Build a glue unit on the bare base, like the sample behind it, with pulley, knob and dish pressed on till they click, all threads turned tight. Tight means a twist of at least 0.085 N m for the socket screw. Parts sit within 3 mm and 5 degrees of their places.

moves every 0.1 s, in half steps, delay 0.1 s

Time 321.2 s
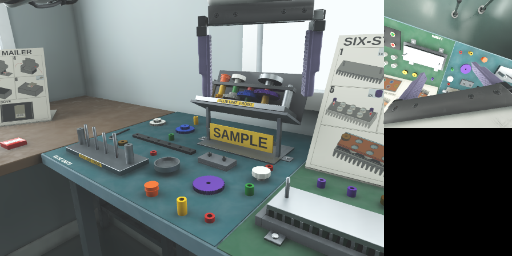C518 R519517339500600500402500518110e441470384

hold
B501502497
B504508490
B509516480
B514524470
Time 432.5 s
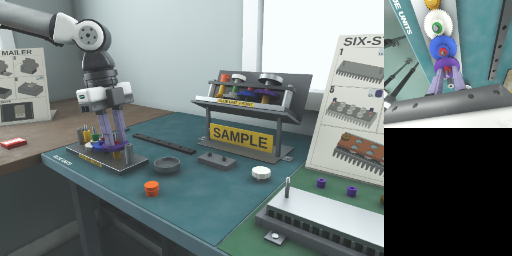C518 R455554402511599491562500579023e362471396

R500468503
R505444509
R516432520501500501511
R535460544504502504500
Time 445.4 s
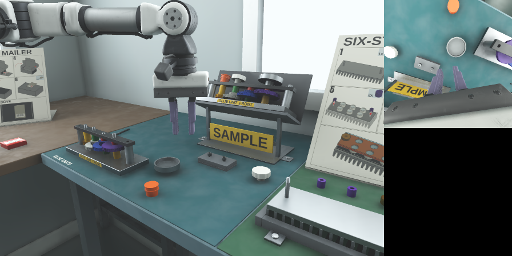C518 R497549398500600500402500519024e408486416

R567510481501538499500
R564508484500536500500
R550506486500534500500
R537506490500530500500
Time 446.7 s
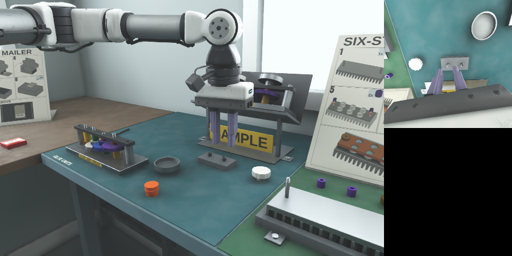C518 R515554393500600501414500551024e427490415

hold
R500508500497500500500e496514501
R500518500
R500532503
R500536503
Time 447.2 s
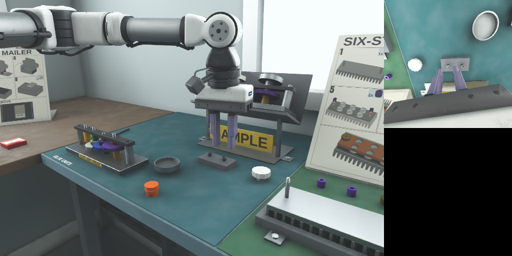C518 R515556393500600499414501551024e427492415

R501532501
R500522500
R500510500
R500504500
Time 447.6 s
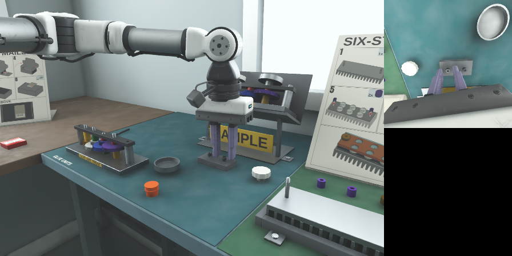C518 R515562393500600499414501551024e427495415

hold
hold
R500500500500498500476
hold
R500500500500500500500
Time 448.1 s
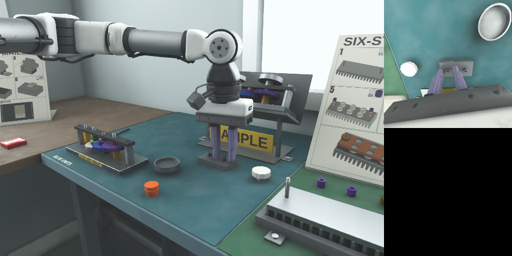C518 R515562393500600499414501550024e428495415

hold
hold
hold
R500490500
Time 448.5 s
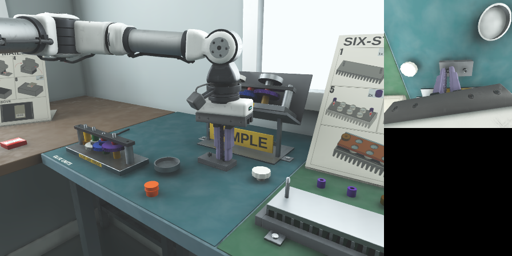C518 R515562393500600499414501551008e428495415

R499474501
R486458505500496500500
R461448514500488500500
R434448526500478500500
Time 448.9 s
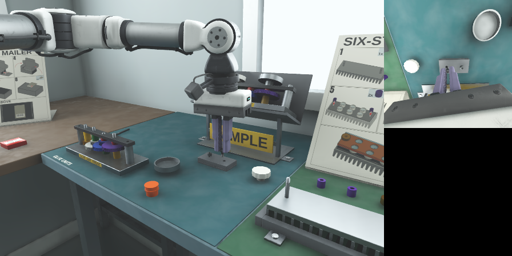C518 R512555395500600500412501548008e424491415

R415452535500472500500
R405458539500468500500
R401458540499466501500
R398462540499466501500
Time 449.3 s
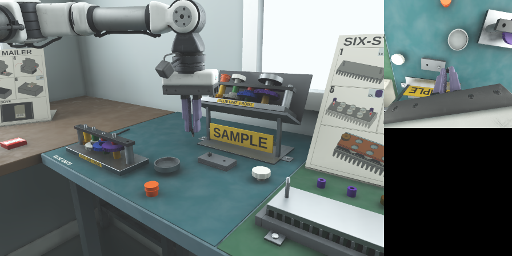C518 R494546402501600500404501528008e403485415

R398466540500466500500e393486479
R395472540501466501500e394494473
R394478541500466500500e397494465
R394486541499466501500
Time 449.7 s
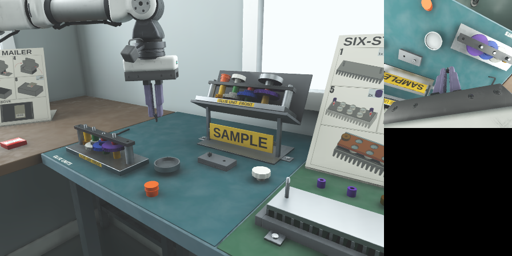C518 R472540410501600500400501504008e381483409

R394490541499466501500
R394498541501466501500
R392506542501466501500
R392512542501464501500
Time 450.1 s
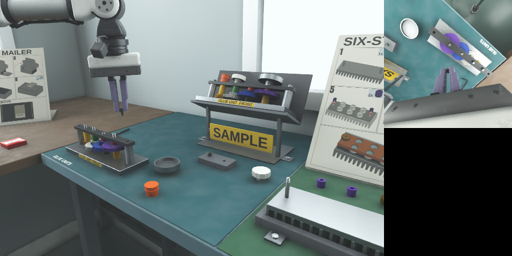C518 R451539418501600500402501480008e362483399

R392514542499464501500
R401514537499466501500
R415514532500466500500
R435514524501474501500
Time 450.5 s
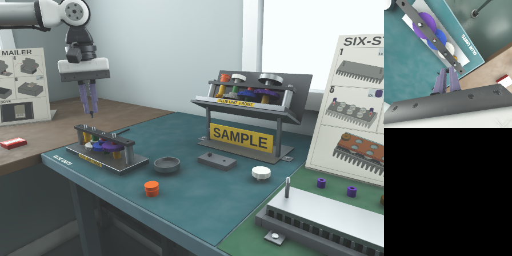C518 R431542426500600500410500456008e349485387

R454516518501486501500
R471516510
R487512504
hold
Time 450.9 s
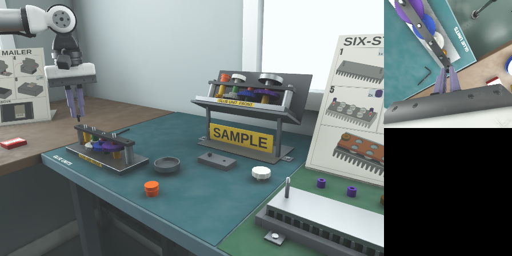C518 R424545429500600500413500451008e345486384

hold
R501500501
hold
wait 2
R500508500
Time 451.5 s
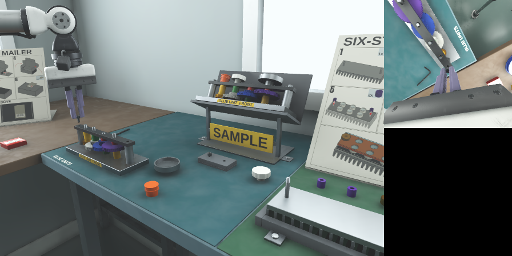C518 R424545429500600500413500451008e345486384

R500514500
R500516500
R500512500
R499508499
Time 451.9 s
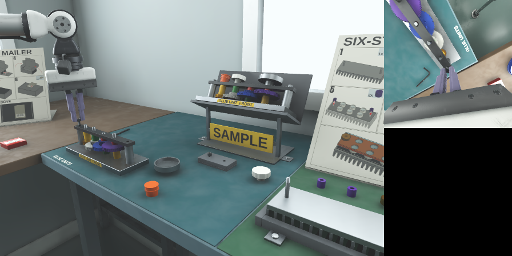C518 R424547429500600501413500451008e345487384

hold
hold
R499502499
R499496499
R501494499
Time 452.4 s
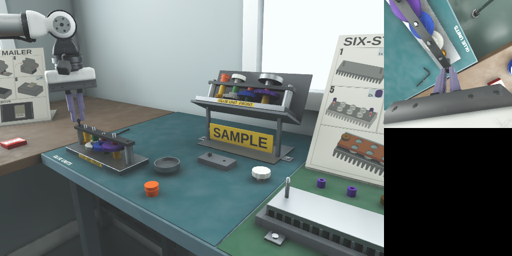C518 R424547429500600501413500451008e345487384

R501496499
R501502499
R500506500
R500508500
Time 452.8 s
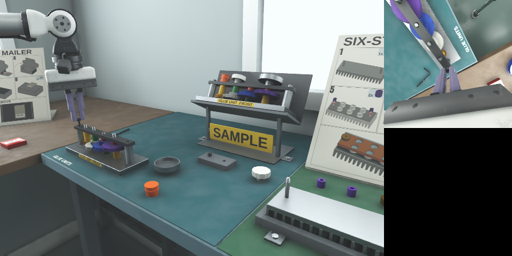C518 R424547428500600500413500451008e345487384

R500506500
R500504500
hold
hold
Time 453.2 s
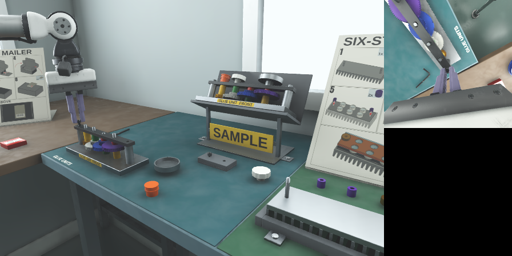C518 R424548428500600500413500451008e345487384

hold
R500504500
R500508500
R500508500
R500506500
R500504500
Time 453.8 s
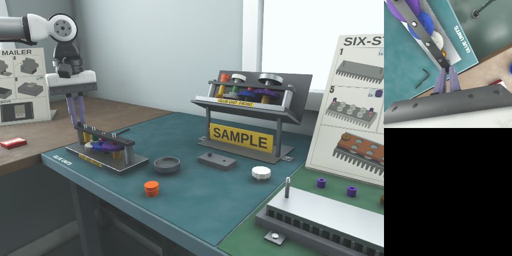C518 R424549428500600500413500451008e345488384

hold
hold
R500504500500540500500
R500504500500580500500
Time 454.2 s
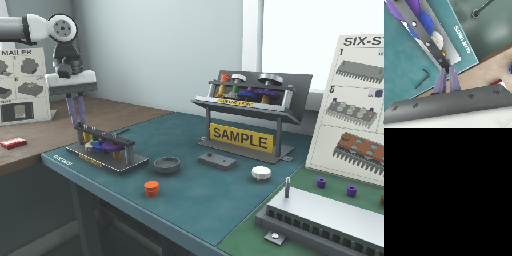C518 R424549428500600501409500459008e345488384

R500504500499602501500e499516501
R500504500499604501500
R500504500500604500500
R500504500500604500500
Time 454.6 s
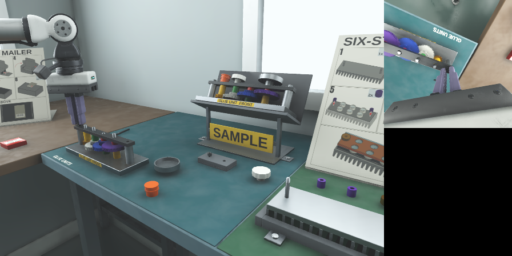C518 R424549428500600500404500528008e345490384

R500504500500604500500
R500504500500598500500
R500504500500564500500
R500504500500528500500
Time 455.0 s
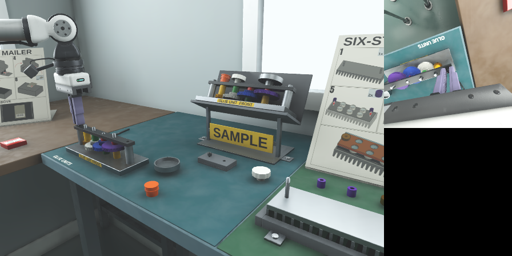C518 R424549428500600500438500579008e345491384

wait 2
R499502501
R499500501501500501510
R499500501501500501508
hold
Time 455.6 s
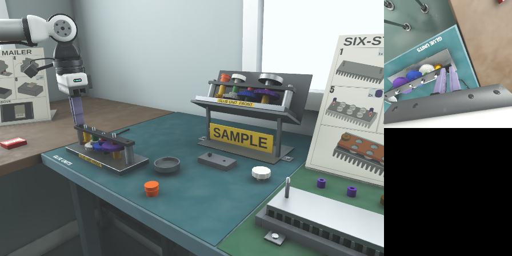C518 R424549428500600500441500580008e345491384

hold
hold
hold
R501500499500492500500
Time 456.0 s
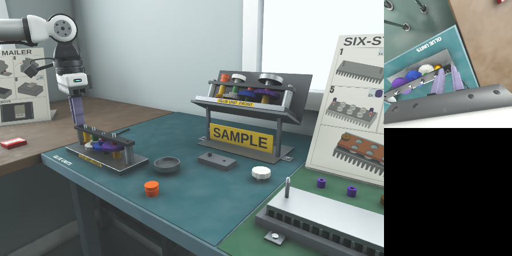C518 R424549429500600500441500580016e345491384

R501500499500456500500
R500500500500416500500
R500500500500392500500
R500500500500386500500
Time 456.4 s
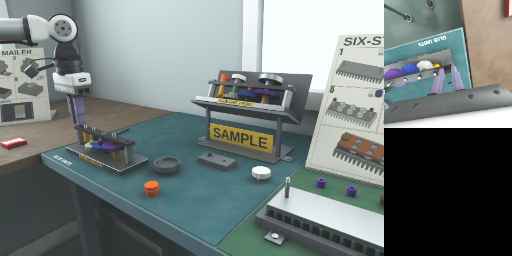C518 R424549429500600500415499552016e345489384

R500500500500386500500e500498500
R500500500500388500500
R500500500500388500500
R500500500501386499500
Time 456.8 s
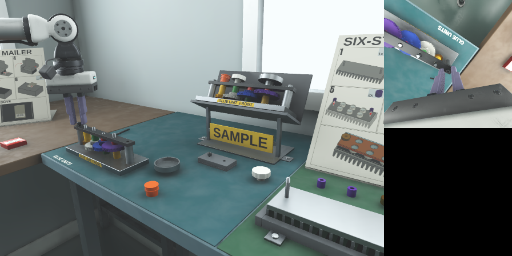C518 R424549428499600500403500476016e345488384

R500500500501386499500
R500500500500386500500
R500500500500386500500
R500500500500386500500
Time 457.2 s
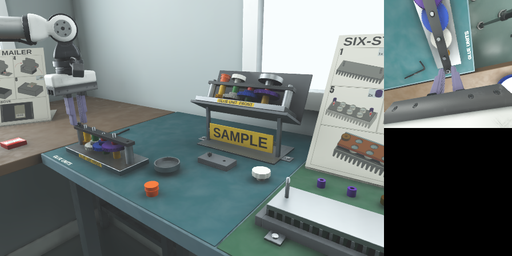C518 R424549429499600500450500414016e345486384

R500500500500388500500
R500500500500388500500e500496500
R500500500500386500500
R500500500501386499500
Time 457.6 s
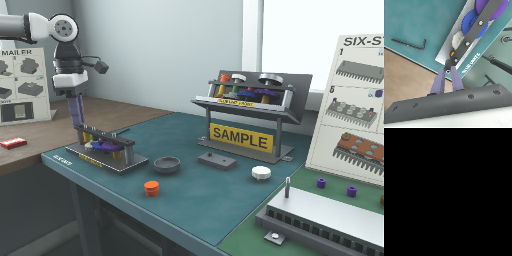C518 R424549428499600500526500403016e346484384

R500500500501386499500
R500500500500388500500
R500500500500388500500
R500500500500386500500
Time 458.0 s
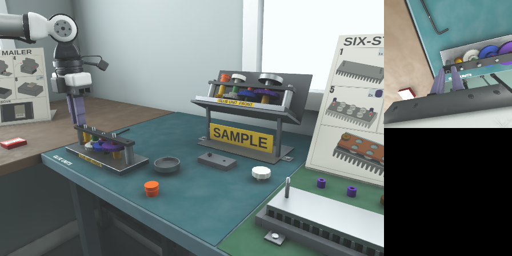C518 R424549429500600500587500451016e346481384

R500500500500386500500
R500500500500386500500
R500500500500388500500
R500500500500388500500
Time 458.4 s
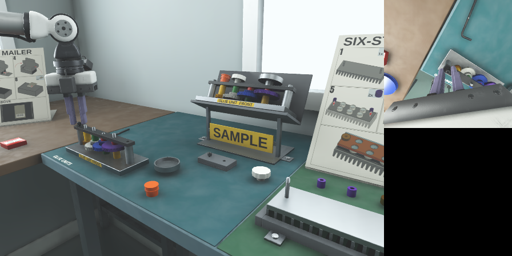C518 R424549428500600500596500528016e347478384

R500500500500386500500e503490500
R500500500500394500500
R500500500500430500500
hold
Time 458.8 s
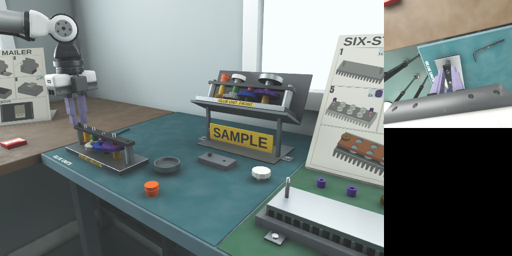C518 R424549428500600500551500586016e347476383

hold
R500500500500500500484
hold
hold
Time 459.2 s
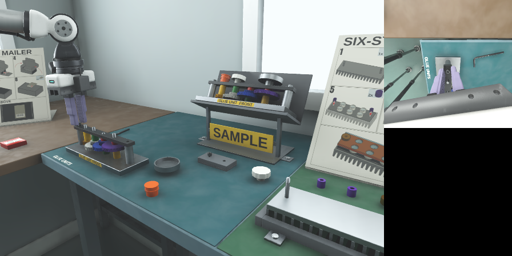C518 R424549428500600500546500589015e347475383

hold
R501500501500508500500
R501500501500544500500
R501502501501584499500
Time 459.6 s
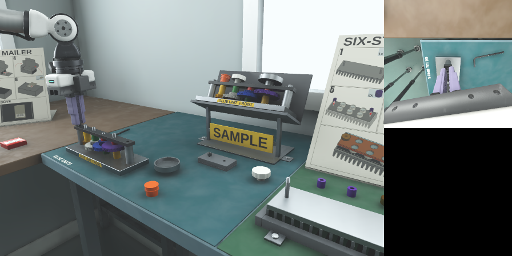C518 R424549428500600499550501587008e347476384

R500502500501608499500
R500502500500614500500
R500502500500614500500
R500502500500614500500e496522501
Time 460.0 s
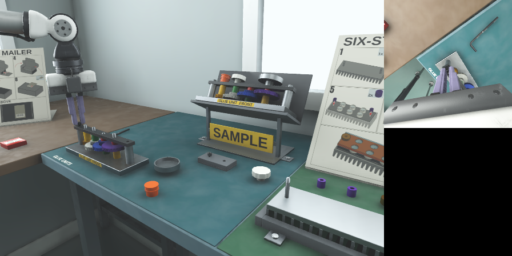C518 R424549428500600500595500530008e346479384

R500502500500614500500
R500502500500612500500
R500502500500612500500
R500502500500614500500
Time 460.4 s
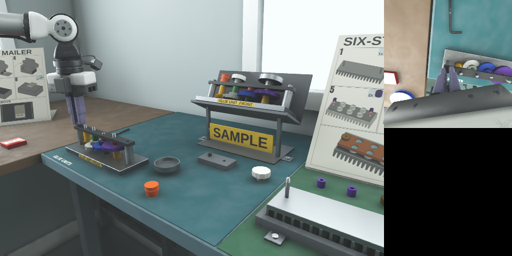C518 R424549428500600500588500453008e346482384

R500502500500614500500e499518501
R499502501500614500500
R499502501500612500500
R499502501500612500500
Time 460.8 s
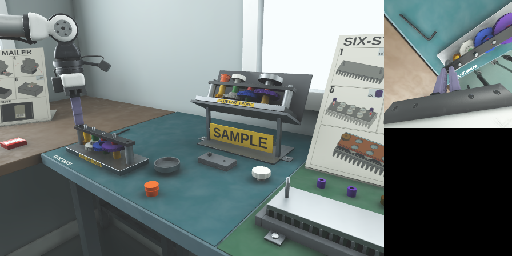C518 R424549428500600500528500404008e345485384

R499502501500614500500
R499502501500614500500e497516500
R499502501501612501500
R499502501501612501500
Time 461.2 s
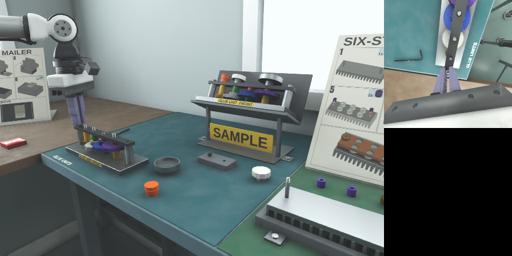C518 R424549428500600500452500413008e345487384

R499502501500614500500
R499502501500614500500
R500502503500614500500e501512501
R500502503501612501500
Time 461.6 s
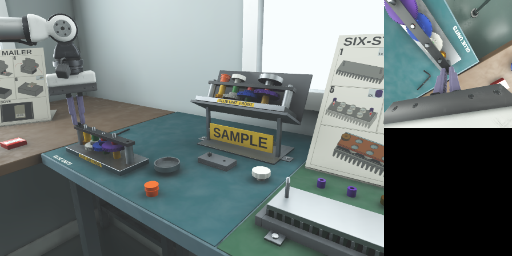C518 R424549428500600500404500473008e345488384

R500502503501612501500
R500502503500614500500
R500502503500614500500
R500502503500606500500
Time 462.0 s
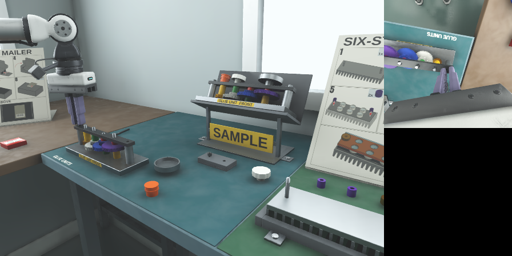C518 R424549428500600500413500550008e345490384

R501502501501570499500
hold
hold
hold
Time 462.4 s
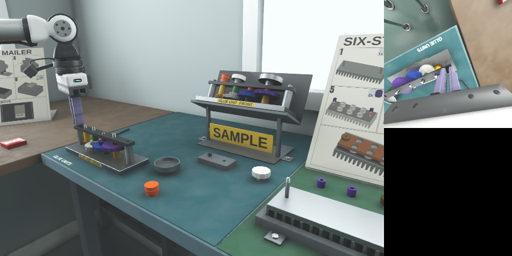C518 R424549428500600500440500580008e345490384

R501502501500500500510
R501502501500500500508
hold
hold
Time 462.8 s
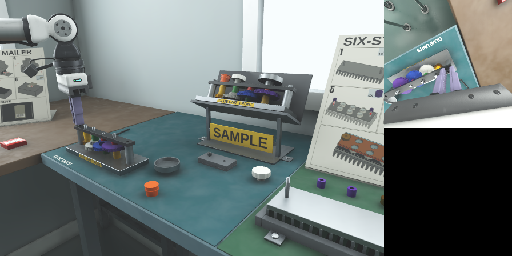C518 R424549428500600500441500580018e345490384

hold
hold
R500500500500476500500
R500500500500434500500e500500500
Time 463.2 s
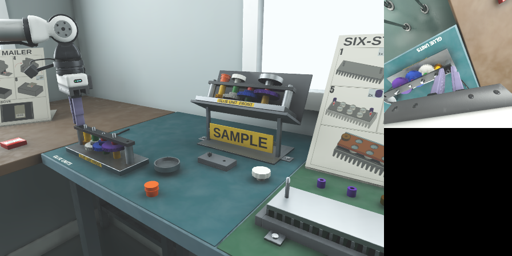C518 R424550428500600500436500577016e345490384

R500500500500400500500
R500500500500388500500
R500500500500386500500
R500500500500386500500
